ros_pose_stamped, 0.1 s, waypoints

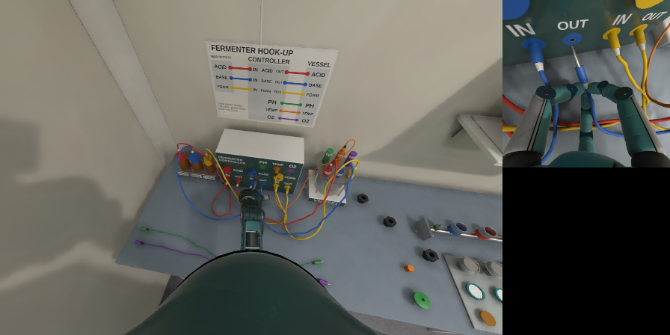R 516 -47 46, 44 -38 -81, -76 -64 -11, 7, tips 0 -13 151, 10 6 151, -10 6 150. Base. Camera 105 -1 815, 61 -1 -79, -1 -100 0
pose: {position: {x: 0.5159, y: -0.0466, z: 0.0458}, orientation: {x: 0.856, y: -0.417, z: 0.295, w: 0.079}}
gripper: {position: 0.0072}
thumb: {thumb_x: 0.0000, thumb_y: -0.0126, thumb_z: 0.1505}
index: {index_x: 0.0104, index_y: 0.0060, index_z: 0.1510}
middle: {middle_x: -0.0097, middle_y: 0.0056, middle_z: 0.1501}
base: {forward: 0.0000, left: 0.0000, turn_left: 0.000}

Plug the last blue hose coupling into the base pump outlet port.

pose: {position: {x: 0.5217, y: -0.0508, z: 0.0498}, orientation: {x: 0.857, y: -0.415, z: 0.294, w: 0.078}}
gripper: {position: 0.0000}
thumb: {thumb_x: 0.0000, thumb_y: -0.0105, thumb_z: 0.1495}
index: {index_x: 0.0061, index_y: 0.0038, index_z: 0.1489}
middle: {middle_x: -0.0073, middle_y: 0.0043, middle_z: 0.1489}
base: {forward: -0.0003, left: 0.0000, turn_left: 0.000}
